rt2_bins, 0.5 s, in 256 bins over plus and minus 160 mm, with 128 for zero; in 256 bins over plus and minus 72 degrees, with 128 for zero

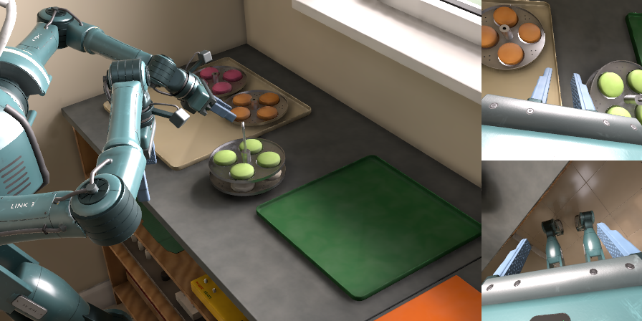R 353 -1 994, 0 0 -100, 0 -100 0, 110. L 480 446 859, 67 21 -71, 30 -95 0, 32. Base. Camera 619 -1212 1824, -6 83 -55, 100 1 -9

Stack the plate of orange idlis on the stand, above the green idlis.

0 128 128 128 128 128 128 0 153 203 114 128 128 104 180 128 128 128
